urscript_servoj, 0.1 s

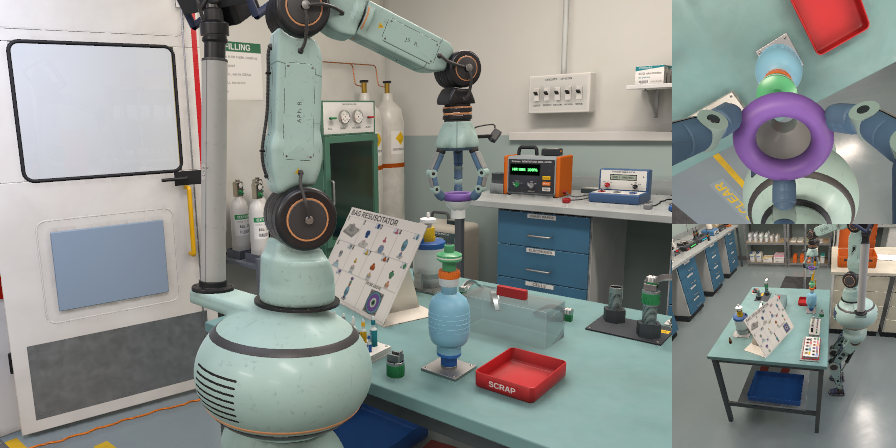R joints 27 -8 117 2 66 121, 304 -150 1180, 1 -1 -100, -86 -51 0, 61, tips 0 -39 146, 33 19 146, -33 19 146. Torso joints 311. Base. Camera -758 -821 1342, 71 69 -18, 69 -72 -3
servoj([0.4735, -0.1367, 2.0431, 0.0384, 1.1465, 2.1144])
rq_move(146)
set_thumb([0.000, -0.039, 0.146])
set_index([0.033, 0.019, 0.146])
set_middle([-0.033, 0.019, 0.146])
set_torso([0.311])
set_base([0.000, 0.000, 0.0000])

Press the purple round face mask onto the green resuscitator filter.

servoj([0.4473, -0.1639, 2.0906, 0.0440, 1.1301, 2.1373])
rq_move(172)
set_thumb([0.000, -0.020, 0.141])
set_index([0.008, 0.005, 0.137])
set_middle([-0.008, 0.005, 0.137])
